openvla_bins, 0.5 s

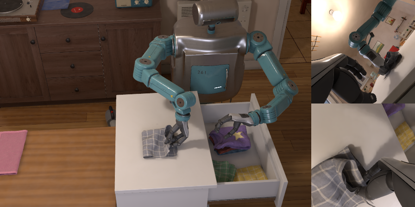R 59 175 1893, -69 70 19, 69 55 47, 0, tips 15 38 125, 22 50 126, 4 48 126. L 291 129 1875, -66 73 15, 69 52 51, 49, tips 15 -15 125, 21 -79 125, 4 -79 126. Base. Camera 1600, -2 -76 -65

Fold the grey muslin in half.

128 127 128 128 127 127 1 127 118 130 129 138 130 128 138 130 128 128 128 128 128 128 130 128 128 128 128 128 128 128 128 128 128 128 128
